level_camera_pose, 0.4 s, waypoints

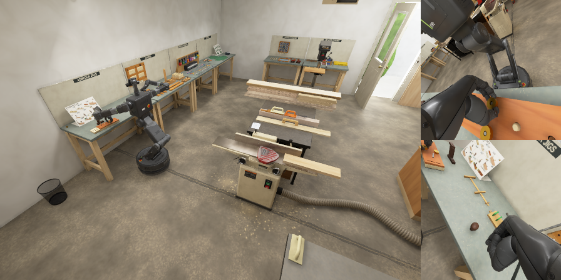R -1075 1223 2895, 0 100 0, -100 0 -3, 0, tips 21 44 80, 17 48 125, 6 44 75, -10 40 67, -22 38 60. L -1429 1382 2313, 1 100 1, -100 1 -8, 19, tips 16 -29 124, 23 -62 125, 6 -64 125, -10 -43 56, -22 -42 51. Base. Camera 2289, -1 59 80, 100 1 0
R231806974500600500400500497000t500500500i500500500m500500500r500500500l500500500 L143845828501600501400501492019t500500500i500500500m500500500r500500500l500500500 B500500500

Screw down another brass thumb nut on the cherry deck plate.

L143846829501600500404501530024t500503501i500498500m500497500l501500501
